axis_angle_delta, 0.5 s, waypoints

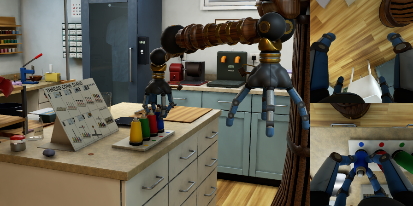R 608 20 959, 1 -1 -100, 84 54 0, 42, tips 0 -31 178, 29 0 178, -1 30 178, -32 0 179. L 150 747 1098, 0 0 -100, 0 -100 0, 195, tips 0 110 179, 110 0 179, 0 -110 179, -110 0 179. Base. Camera 248 2052 1376, 18 -97 -17, -98 -18 0

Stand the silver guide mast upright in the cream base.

right position: 0.0 0.0 -0.2; gripper: 5.7; thumb: 0.0 -0.7 0.0; index: 1.0 0.0 0.0; middle: 0.0 0.7 0.0; ring: -0.7 0.0 0.0
left position: 0.0 0.0 0.0; rotation: 0.96 0.26 -0.06 0.1
base: 0.0 0.0 0.0
